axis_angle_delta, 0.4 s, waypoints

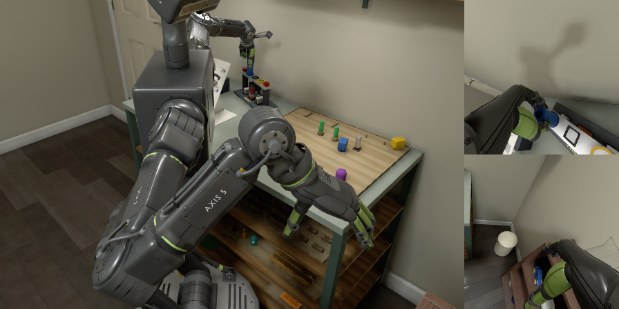R 314 -462 358, 0 0 -100, 100 0 0, 96, tips 15 -12 123, 21 106 124, 4 106 125, -13 107 122, -28 104 102. L 230 856 175, 1 1 -100, -6 -100 -1, 20, tips 15 -31 124, 24 -64 125, 5 -66 124, -10 -42 56, -22 -41 51. Base. Camera 174 -902 801, -2 84 -55, 100 1 -1

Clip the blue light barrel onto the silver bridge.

right position: 0.0 0.0 0.0; rotation: -0.34 0.94 -0.04 0.1; thumb: 0.0 0.0 0.0
left position: 0.0 -0.1 -0.7; rotation: -0.86 0.46 -0.22 0.3; gripper: 0.4; thumb: 0.3 -2.7 -1.1; index: -0.2 1.5 -0.5; middle: 0.0 1.4 -0.6; ring: 0.0 0.0 0.1; little: 0.0 0.0 0.0
base: 0.0 0.0 0.0
